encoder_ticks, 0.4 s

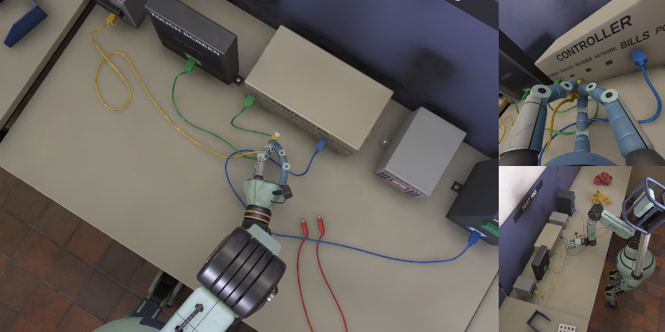R joints 8 54 124 -25 -85 150, 566 26 73, 94 30 -17, 0 -50 -87, 4, tips 0 -15 146, 1 0 145, -12 8 146. Torso joints 290. Base. Camera 391 -10 1184, 10 6 -99, 54 -84 0
2134,2666,3455,1762,1082,3756,4,0,-15,146,1,0,145,-12,8,146,290,0,0,2048

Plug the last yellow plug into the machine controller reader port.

2150,2714,3387,1712,1060,3764,0,0,-5,142,-6,-4,140,-2,-1,140,290,0,0,2048
